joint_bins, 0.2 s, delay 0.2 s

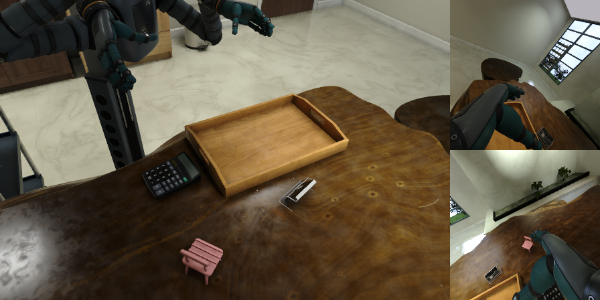R joints 76 115 -26 141 86 -88 132, 322 -360 397, 77 21 -60, 16 -98 -15, 96, tips 15 -33 110, 21 125 111, 4 125 113, -13 125 109, -29 119 91. L joints 43 20 -31 138 13 -92 111, 471 21 337, 53 -78 -34, -82 -57 1, 96, tips 15 12 123, 21 -106 124, 4 -106 125, -13 -107 122, -28 -104 102. Torso joints 670. Camera 676 -915 736, -21 69 -69, 95 31 1

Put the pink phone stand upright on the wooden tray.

114 118 111 102 111 139 112 255 128 129 129 128 121 131 128 122 131 128 122 131 128 123 131 123 141 140 132 130 127 132 255 128 128 128 128 128 128 128 128 128 128 128 128 128 128 128 128
